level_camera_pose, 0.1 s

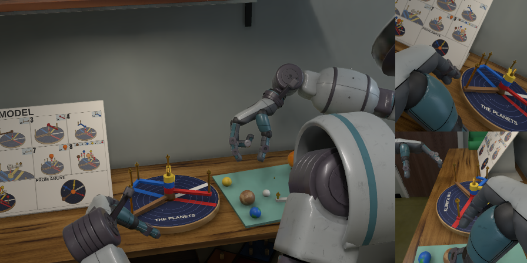R 132 612 1222, -2 83 -56, -100 -2 1, 23, tips 21 28 153, 23 88 155, 8 54 92. L -164 654 976, 52 62 59, 72 6 -69, 119, tips 21 14 152, 30 -130 154, 6 -130 154. Base. Camera 757, -1 40 92, 100 2 0
R533653556498583444400498501023t500500500i500500500m500500500 L459663494552562559572506431119t500500500i500500500m500500500 B500500500

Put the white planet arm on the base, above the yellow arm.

R544657556508583446401500484023
